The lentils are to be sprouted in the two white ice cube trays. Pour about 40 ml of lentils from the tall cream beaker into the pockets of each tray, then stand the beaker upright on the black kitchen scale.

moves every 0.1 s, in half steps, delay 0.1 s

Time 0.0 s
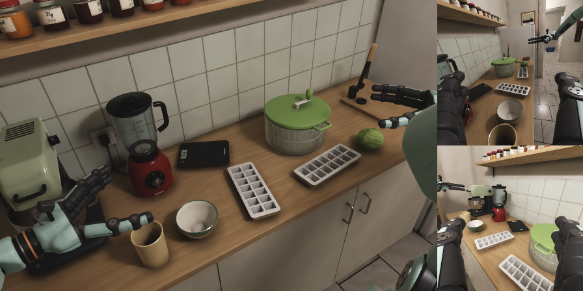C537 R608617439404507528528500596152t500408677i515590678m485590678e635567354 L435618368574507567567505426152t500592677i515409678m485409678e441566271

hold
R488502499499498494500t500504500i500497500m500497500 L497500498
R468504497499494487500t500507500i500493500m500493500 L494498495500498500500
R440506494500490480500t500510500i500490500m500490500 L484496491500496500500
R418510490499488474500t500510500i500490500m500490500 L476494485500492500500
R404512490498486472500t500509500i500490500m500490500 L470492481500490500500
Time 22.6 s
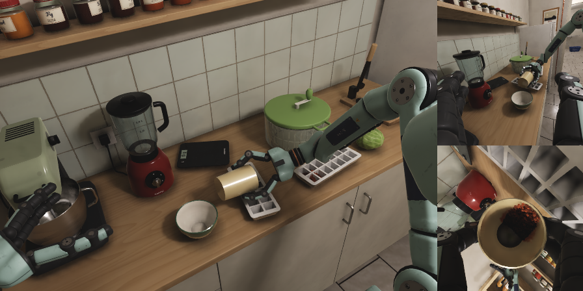C537 R505676435406535492529563428076t500452676i515549678m485552678e600582393 L415613353557507582581505442152t500592677i515409678m485409678e445565262

R512506511489500522500
R509500504489500522500
R509498504489500522500
R508496503492500519500
R506498502493500513500
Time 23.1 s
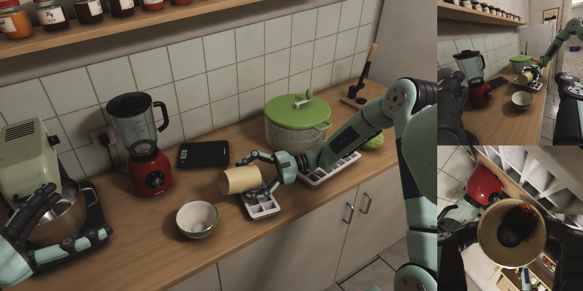C537 R508676438402516489518560422076t500452676i515549678m485552678e604592401 L415613353557507582581505442152t500592677i515409678m485409678e445564262

hold
R498500499501500498500
hold
hold
hold
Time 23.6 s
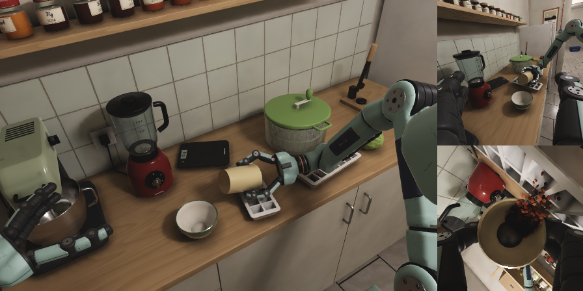C537 R508676438402514489517560422076t500452676i515549678m485552678e605594403 L415613353557507582581505442152t500592677i515409678m485409678e445564262

hold
hold
hold
hold
hold
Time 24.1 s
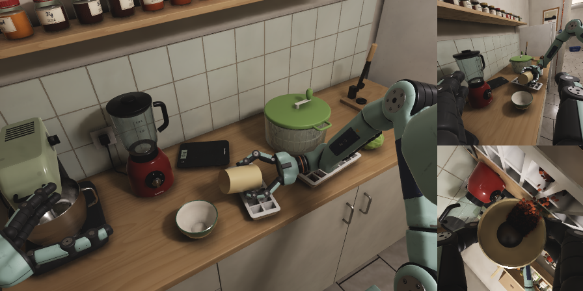C537 R508676438402514489517560421076t500452676i515549678m485552678e605594403 L415613353557507582581505442152t500592677i515409678m485409678e445565262

hold
hold
hold
hold
R494498495508500486500
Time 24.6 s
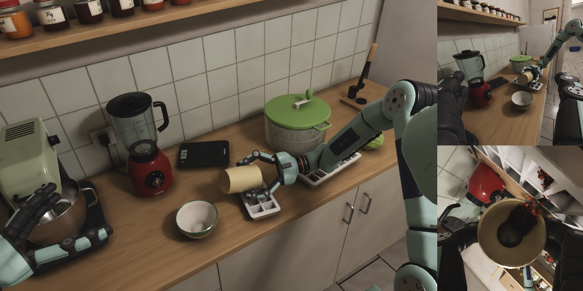C537 R508676438402514489517560421076t500452676i515549678m485552678e605594403 L415613353557507582581505442152t500592677i515409678m485409678e445565262

R487498493513500472500
R486494492514500471500
R490496493511500478500
R497498498507500487500
hold
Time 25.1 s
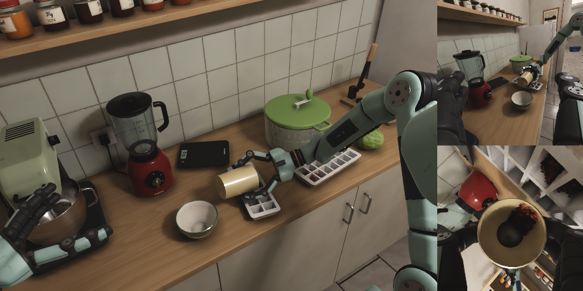C537 R505676437406533492529563428076t500452676i515549678m485552678e601585395 L415613353557507582582505442152t500592677i515409678m485409678e445565262

R500498500
R498498499
hold
hold
hold
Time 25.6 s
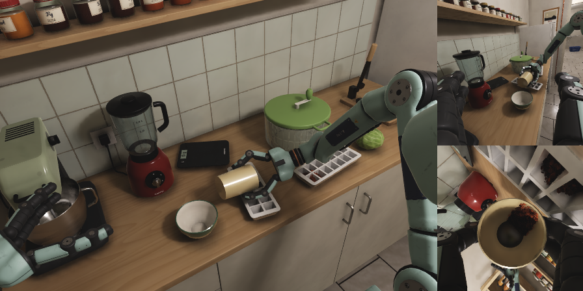C537 R505676437406534492529563428076t500452676i515549678m485552678e600584394 L415613353557507582581505442152t500592677i515409678m485409678e445565262

R500500497
hold
R500500500
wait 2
R497490508502496494500
R492482519507490487500
R485474531512484479500
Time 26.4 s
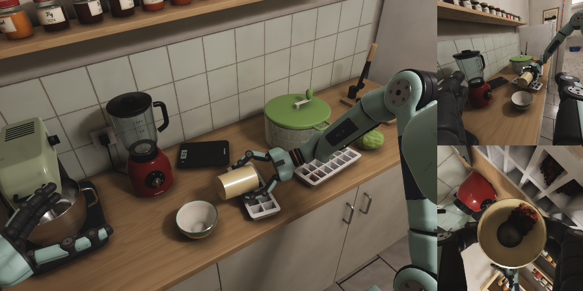C537 R505676437407536491531563429076t500452676i515549678m485552678e600583394 L415613353557507582581505442152t500592677i515409678m485409678e445565262

R483472537514482473500
R481468540517482473500
R480470542519482474500
R478474541519480474500
R478478541520480475500
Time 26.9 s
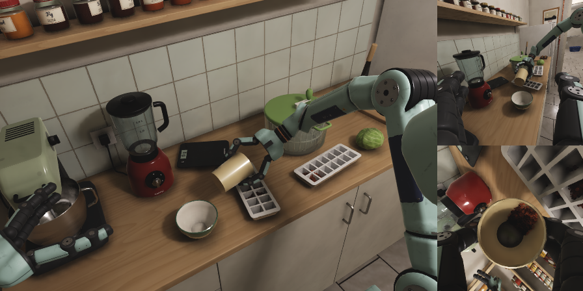C537 R501670446420557483556562444076t500452676i515549678m485552678e590581392 L415613353557507582582505442152t500592677i515409678m485409678e445564262

R478478541522482476500
R476480540521482478500
R476482540522482479500
R476484540524480478500
R477484538525480479500
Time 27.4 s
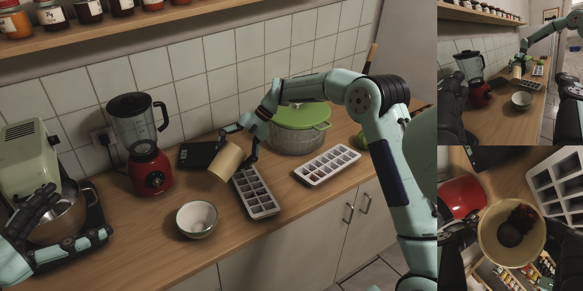C537 R495665457438576483577556468076t500452676i515549678m485552678e576584393 L415613353557507582582505442152t500592677i515409678m485409678e445564262

R474486536526480482500
R476490537526482482500
R477490535526482482500
R475490534527480483500
R477492535529480484500
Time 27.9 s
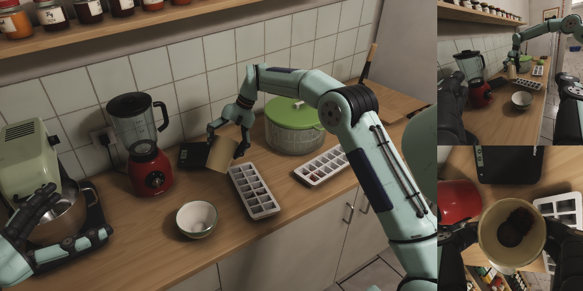C537 R489662467456589493590544495076t500452676i515549678m485552678e563590394 L415613353557507582582505442152t500592677i515409678m485409678e445564262

R477494535529482487500
R478494534529482487500
R479494532529480487500
R477496532530480489500
R478498531531482491500
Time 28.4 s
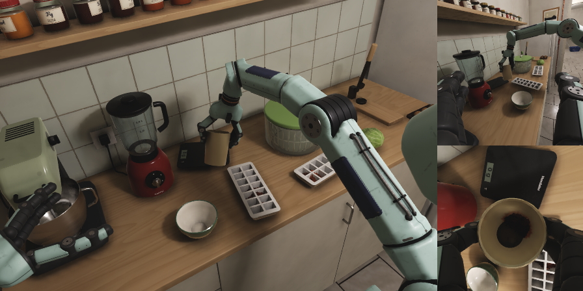C537 R484661477468594511593529522076t500452676i515549678m485552678e553595394 L415613353557507582582505442152t500592677i515409678m485409678e445564262

R481500530531482491500
R481502530531480491500
R483506534530480492500
R479510539532480493500
R477516542531482495500
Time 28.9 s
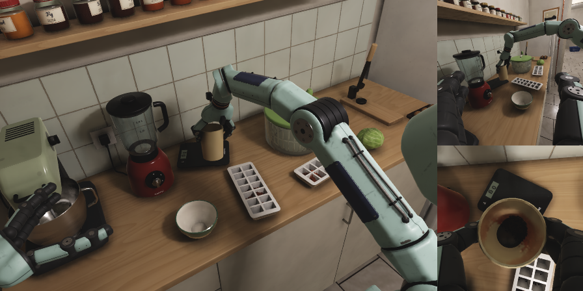C537 R478662486472591531589512545076t500452676i515549678m485552678e548595391 L415613353557507582581505442152t500592677i515409678m485409678e445564262

R477528545524488498500
R482538546513494499500
R489538536
R492530521502500501500
R497516508
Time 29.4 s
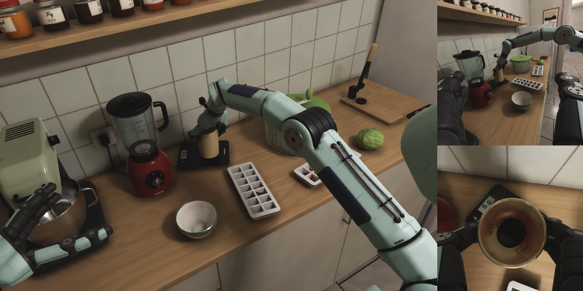C537 R472671498471585543584501554076t500452676i515549678m485552678e543605395 L415613353557507582582505442152t500592677i515409678m485409678e445564262

hold
hold
hold
hold
hold
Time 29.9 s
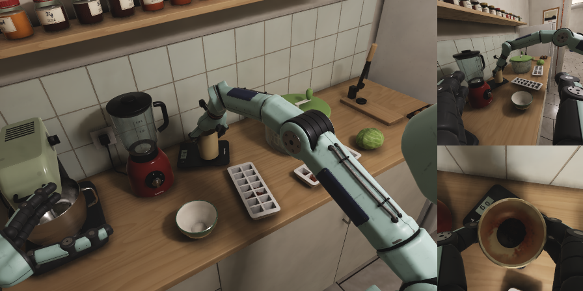C537 R472672499470585544584501554076t500452676i515549678m485552678e543605395 L415613353557507582581505442152t500592677i515409678m485409678e445565262

hold
R501502498
R501508498502498501500
R501510498
R503510500503500500500
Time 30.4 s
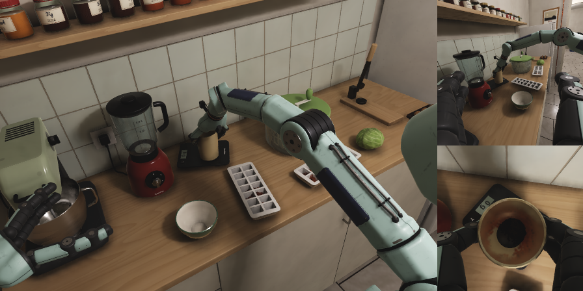C537 R472674498470584544584501555076t500452676i515549678m485552678e544604395 L415613353557507582581505442152t500592677i515409678m485409678e445565262

R503508500
R501504498502500501500
hold
hold
R500498500
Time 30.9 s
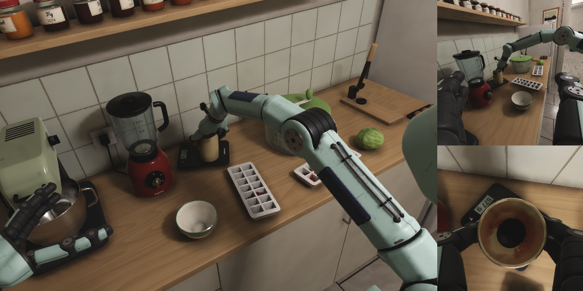C537 R472675498469584545584501555076t500452676i515549678m485552678e544603395 L415613353557507582581505442152t500592677i515409678m485409678e445564262

hold
hold
hold
hold
hold
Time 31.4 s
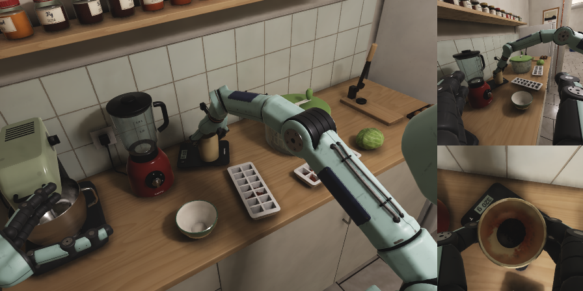C537 R472675498469584545584501555076t500452676i515549678m485552678e544603395 L415613353557507582581505442152t500592677i515409678m485409678e445565262

R500500503500498500500t500512498i500491499m500490499
Rt500499500i500499500m500499500
R500500500500496500500i500501500m500501500
hold
R501500498500496500500t500501500i500501500m500501500
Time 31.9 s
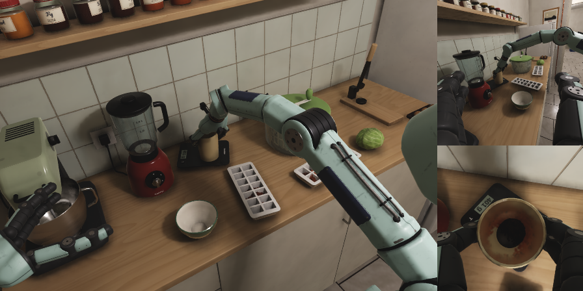C537 R472675499469584545583501556080t500449677i515550678m485553678e544604395 L415613353557507582581505442152t500592677i515409678m485409678e445564262

R501498498t500499500i500501500m500501500
R506490495t500495500i500505500m500505500
R510478490t500490500i500509500m500508500
R514462481t500488500i500512500m500510500
R518450471t500489500i500511500m500511500
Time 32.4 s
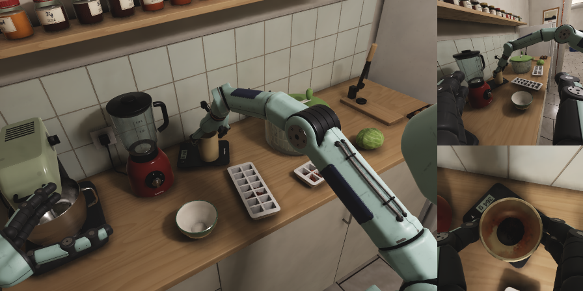C537 R474672497468584544582501558093t500442677i515557678m485559678e546601394 L415613353557507582581505442152t500592677i515409678m485409678e445565262

R528436461t500490500i500510500m500511500
R534426453t500490500i500510500m500511500
R539424446t500489500i500511500m500511500
R540428445t500489500i500511500m500511500
R535438451t500491500i500509500m500509500
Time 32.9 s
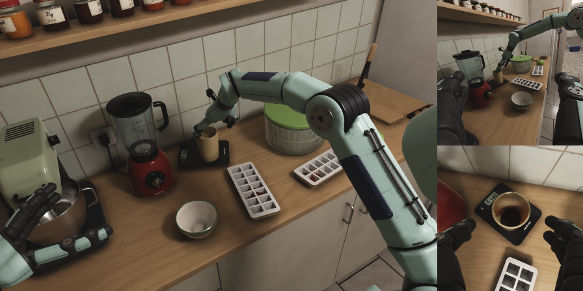C537 R482654486468583545582501558127t500426677i515573678m485576678e554584384 L415613353557507582581505442152t500592677i515409678m485409678e445565262

R529450459t500493500m500504500
R521466471
R514476481t500499500m500498500
R507488490
hold
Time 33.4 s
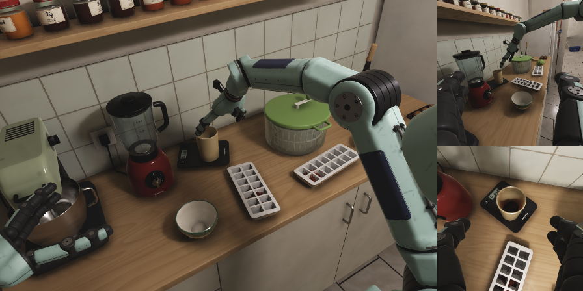C537 R488643477468584544582501557141t500417677i515581678m485581678e563573376 L415613353557507582581505442152t500592677i515409678m485409678e445565262

R500500500
hold
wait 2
R502500501
hold
R502500501
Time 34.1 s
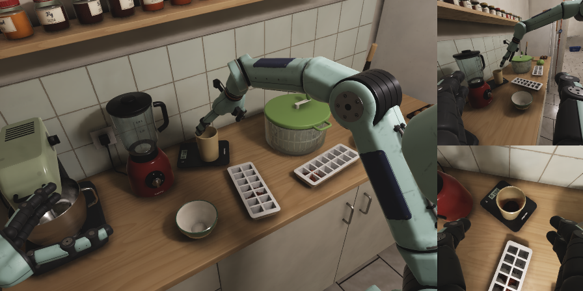C537 R488643477468584544582501558141t500417677i515581678m485581678e563573375 L415613353557507582581505442152t500592677i515409678m485409678e445564262

hold
hold
hold
hold
hold
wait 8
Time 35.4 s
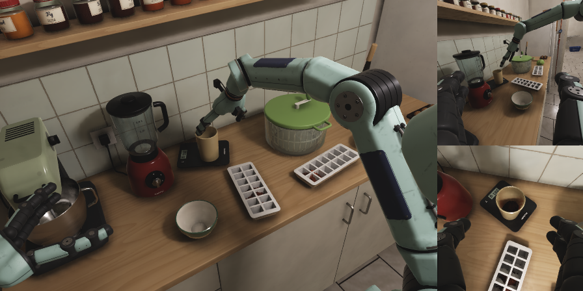C537 R488643477468584544582501558141t500417677i515581678m485581678e563573375 L415613353557507582581505442152t500592677i515409678m485409678e445565262

hold
hold
hold
hold
hold
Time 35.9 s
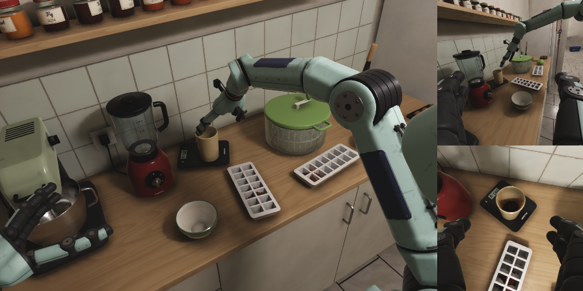C537 R488643477468584544582501558141t500417677i515581678m485581678e563573375 L415613353557507582581505442152t500592677i515409678m485409678e445565262

done
